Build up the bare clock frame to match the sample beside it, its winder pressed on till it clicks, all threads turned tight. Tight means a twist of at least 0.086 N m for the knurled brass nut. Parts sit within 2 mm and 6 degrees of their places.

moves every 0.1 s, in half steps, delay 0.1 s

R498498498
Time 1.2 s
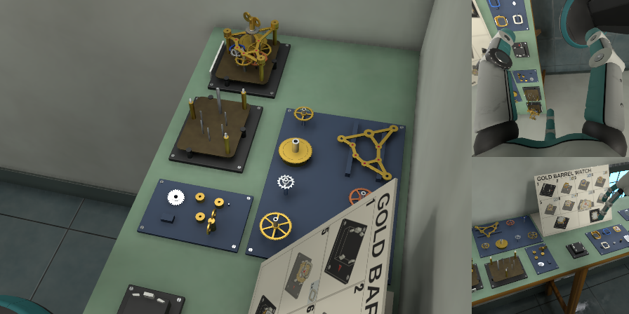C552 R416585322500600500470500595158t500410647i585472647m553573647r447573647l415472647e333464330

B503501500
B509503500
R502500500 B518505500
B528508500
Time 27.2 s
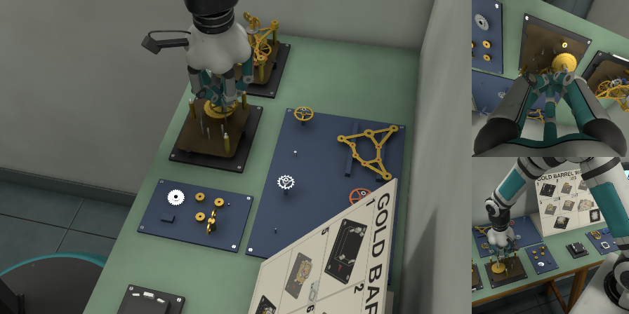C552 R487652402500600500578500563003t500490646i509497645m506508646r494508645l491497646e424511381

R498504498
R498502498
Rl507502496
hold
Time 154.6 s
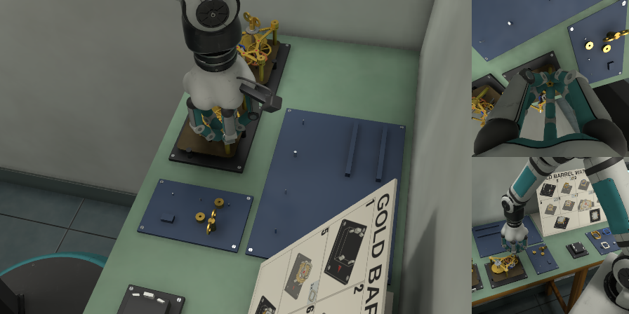C552 R487655387500600500400500506011t500486646i512495646m508510646r492511646l487496646e426511375

hold
R500498498t500506497m496494497r504495497l509502495
R502504498
R500506498
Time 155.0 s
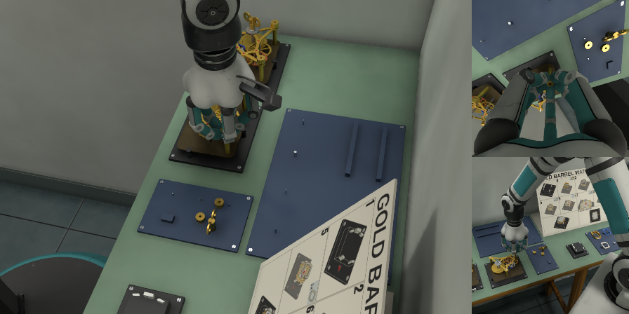C552 R488654386500600500400500506011t500487646i512496646m508510646r492511646l487496646e426511375

hold
Ri491503495m494494495r505494496
hold
hold
R498496498
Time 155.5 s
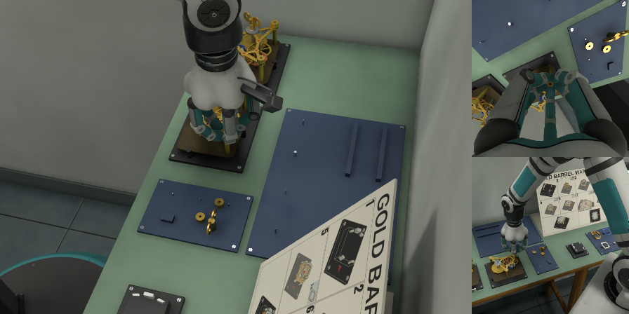C552 R488655386500600500400500506011t500487646i512496646m508510646r492511646l487496646e426512375

R498490498
R498494500
R498500502
R498504502
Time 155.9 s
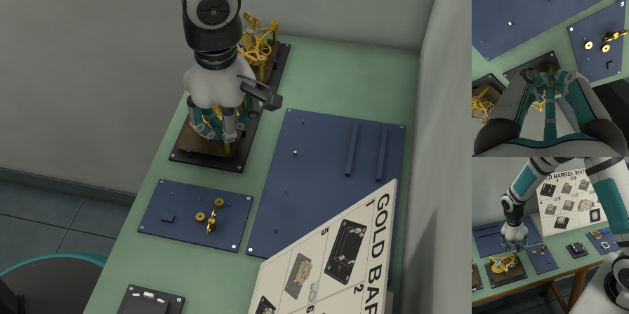C552 R488654387500600500400500506011t500487646i512496646m508510646r492511646l487496646e426511375

R498504500
R498504500
hold
hold
R498500498500544500500
